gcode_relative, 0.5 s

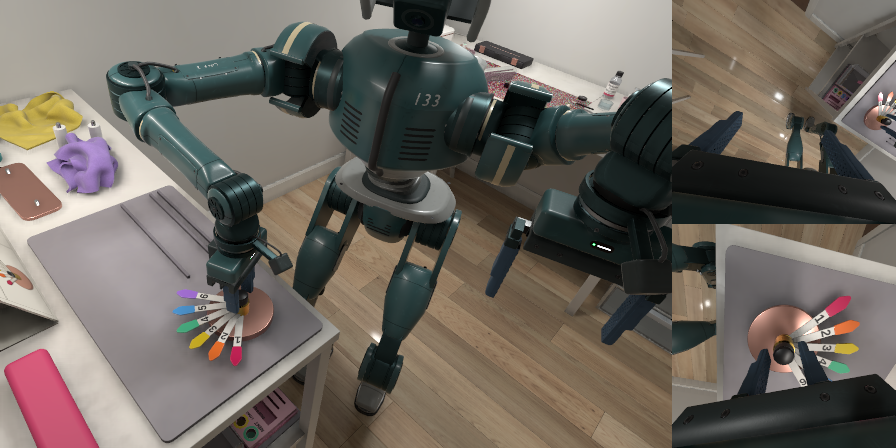R 430 -108 60, -1 0 -100, 100 10 -1, 39. L 454 305 322, 0 0 -100, 0 -100 0, 110. Base. Camera 840 193 664, -72 -26 -65, -43 90 12

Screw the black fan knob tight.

T1 G91 G1 X-13.7 Y3.8 Z73.4 A0.0 B0.0 C0.0 S69.8
